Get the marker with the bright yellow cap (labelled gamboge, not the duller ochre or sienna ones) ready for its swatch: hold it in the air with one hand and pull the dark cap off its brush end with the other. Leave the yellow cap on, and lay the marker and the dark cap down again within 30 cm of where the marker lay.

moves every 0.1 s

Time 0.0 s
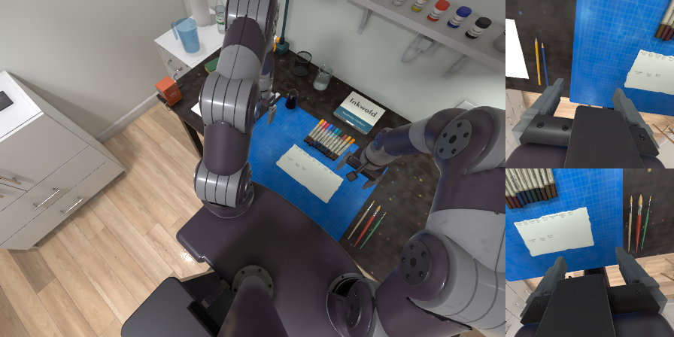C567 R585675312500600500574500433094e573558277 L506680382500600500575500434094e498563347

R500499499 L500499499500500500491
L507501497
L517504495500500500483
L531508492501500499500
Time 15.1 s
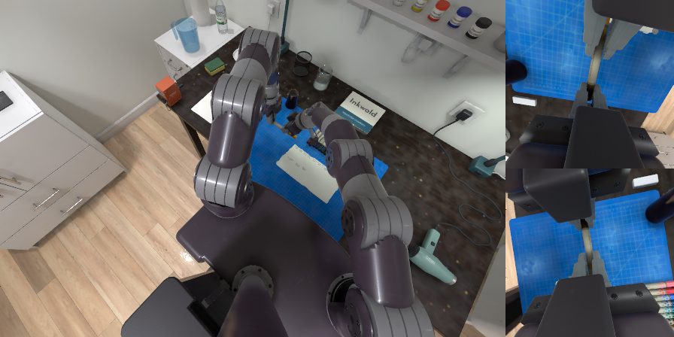C567 R533700377463587532565500576013e555612299 L519702389511599491436500424013e503587355

hold
R500499498
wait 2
L498499500
L495499503
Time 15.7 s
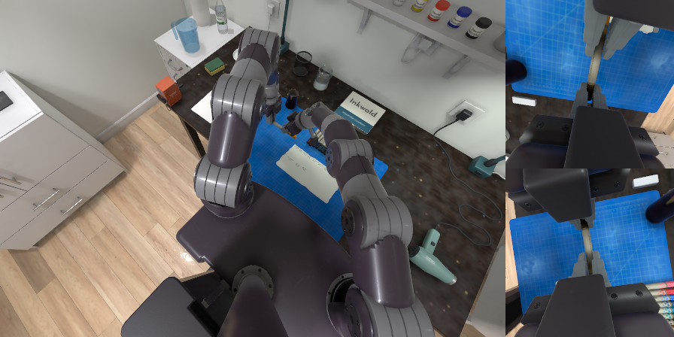C567 R533700377462587532565500576013e555612299 L518702389511599490436500424013e503587355

L490499508
L485499511
L483499513
L484499512
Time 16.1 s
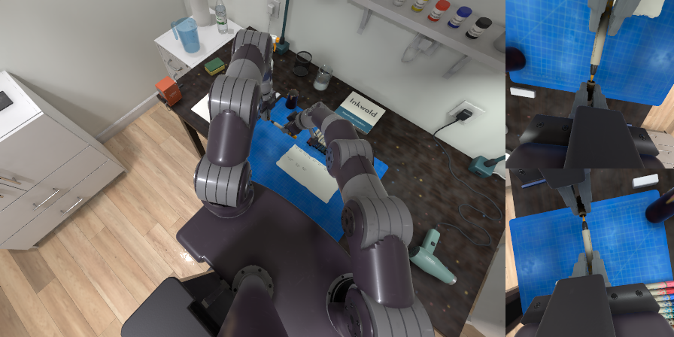C567 R533700377463587532566500576013e555612299 L512702394511599491436500423013e499589357

L490498508
hold
hold
hold
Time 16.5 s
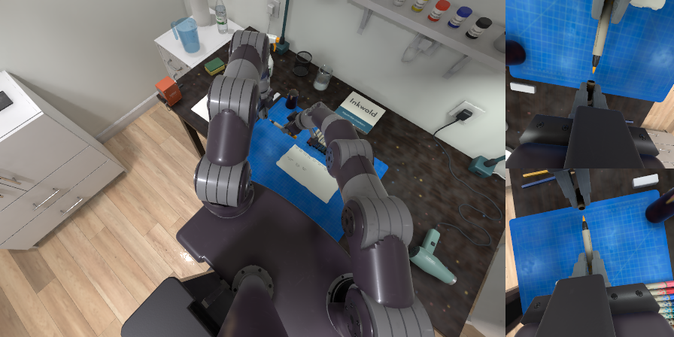C567 R533700377463587532565500576013e555612299 L510702396511599491436500423013e497590358

hold
R489502496500503500500 L503502509500498500500
R477507493500506500500 L507506520500496500500
R468516491501508500500 L515514524500494500500
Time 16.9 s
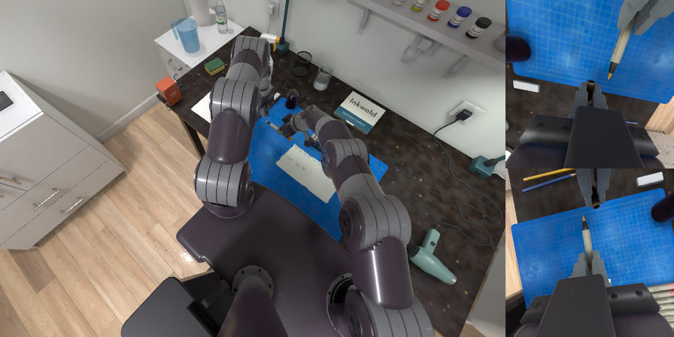C567 R527702375465587534570500572013e552612299 L512704401511599491439499421013e498594359

R466524490501509500500 L522522523501493500500
R473528492501509500500 L521528518502493500500
R482530493501509501500 L516530512502493499500
R490525496501507501500 L510526506501495499500
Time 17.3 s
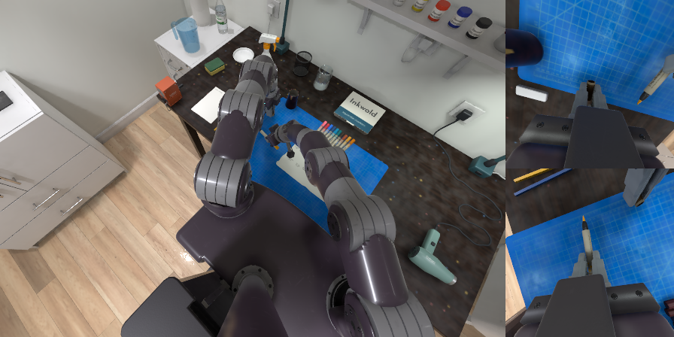C567 R517715372469587539579500562013e543618297 L520716408512599492447499415013e502612360

R495520497500504500500 L505520501501496500500
R498512498500502500500 L501512500
R500507498 L500506499
L500502499
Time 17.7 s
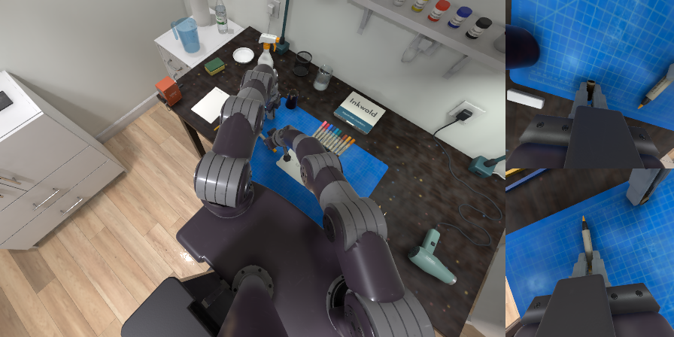C567 R516720372470587540580500560013e542625296 L521721409512599493449500414013e502621360

hold
hold
hold
R501500498500500500512 L500498498500500500512
hold
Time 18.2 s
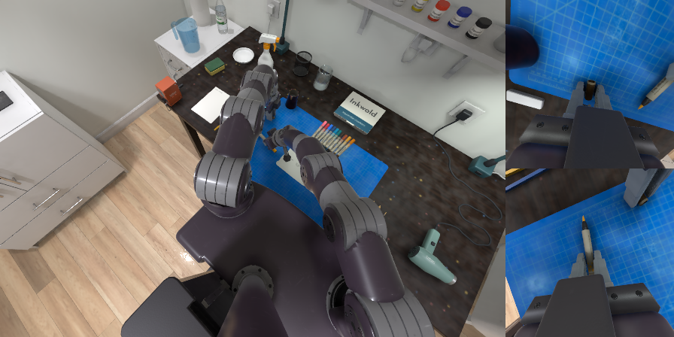C567 R516720372470587540580500560025e542625296 L521721409512599493449500414025e502621360

hold
hold
R500494498 L500494498
R500487497 L500488498
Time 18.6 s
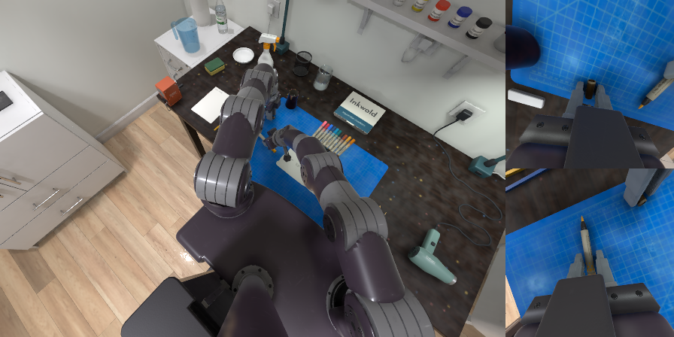C567 R516719372470587540580500560025e542625296 L521720409512599493449500414025e502620360

R502477494501500500527 L498478496500500500527
R504467489 L496469493
R507460482500500500540 L493462489500500500540
R510458475499500500540 L490458484500500500540
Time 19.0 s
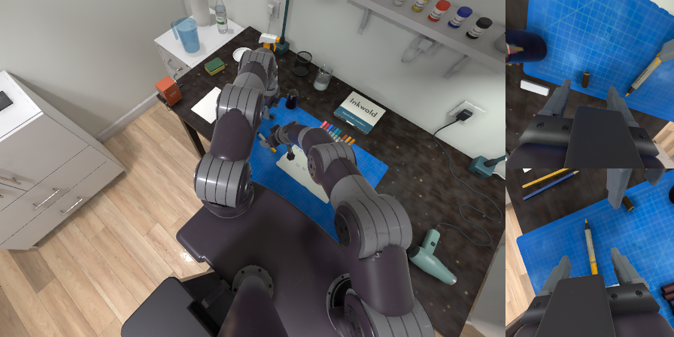C567 R518705367470586541581500559090e543609294 L519707406512599494449501414085e502605360

R511464472499499500517 L489461482499500500524
R509473475 L490469484
R506484482 L493481489
R503493491499500500500 L496492494
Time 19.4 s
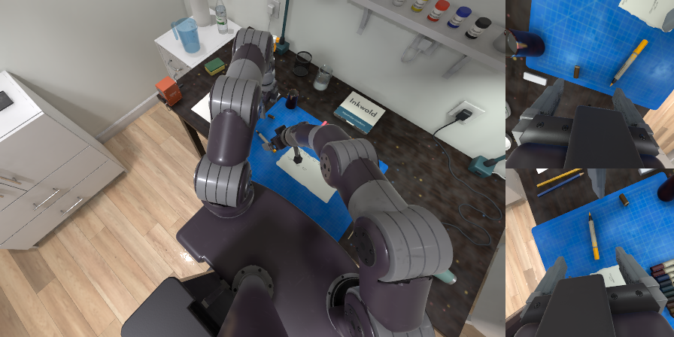C567 R521695359470586540580500560094e545595289 L515696401512599493449500414094e499589358

hold
hold
hold
hold
hold
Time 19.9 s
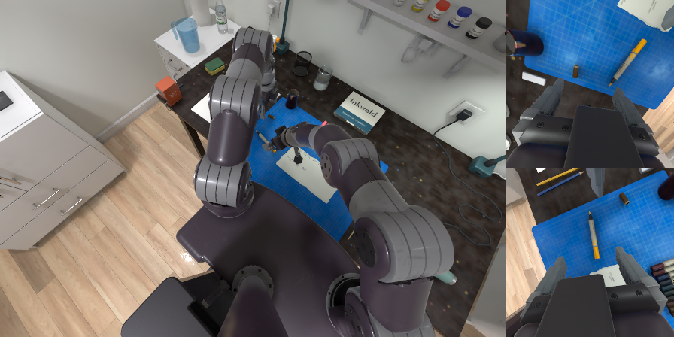C567 R521695359470587540580500560094e545594288 L515696401512599493449500414094e499589358

hold
hold
hold
hold
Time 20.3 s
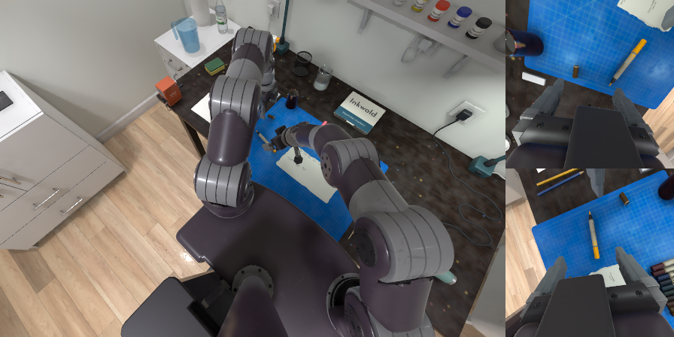C567 R521695359470587540580500560094e545594288 L515696401512599492449500414094e499589358

hold
hold
hold
hold
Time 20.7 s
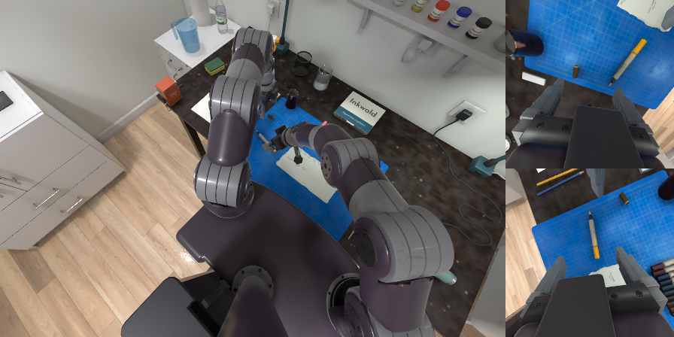C567 R521695359470587540580500560094e545594288 L515696401512599493449500414094e499589358

done
